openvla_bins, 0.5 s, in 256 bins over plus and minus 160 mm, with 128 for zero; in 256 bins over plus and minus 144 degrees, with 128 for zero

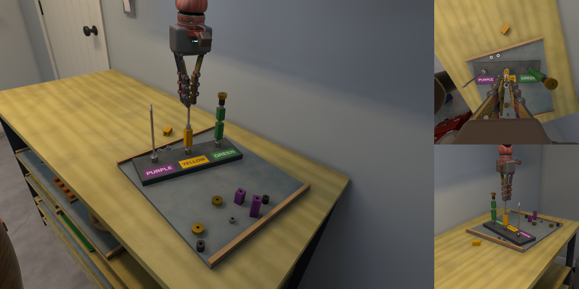R -75 -127 699, -8 83 55, 87 -21 45, 11. Base. Camera 496, 8 -83 -54

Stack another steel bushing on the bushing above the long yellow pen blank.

129 127 129 128 128 128 17 128 128 128
